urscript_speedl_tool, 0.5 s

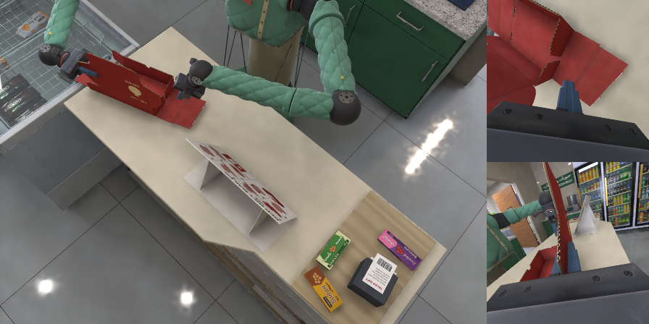R -496 1331 991, 91 -3 -42, -42 3 -91, 2. L -174 1386 933, -43 89 12, 88 45 -15, 0. Base. Camera 1499, 5 90 43, 100 -5 0

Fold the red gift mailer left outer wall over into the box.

speedl(in_tool([0.005, -0.019, -0.018, 0.00, 0.12, -0.03]), a=5) # right
rq_move(255) # right
speedl(in_tool([-0.039, 0.209, 0.007, 0.48, 0.33, -0.44]), a=5) # left
rq_move(255) # left
set_base([0.000, 0.000, -0.002])
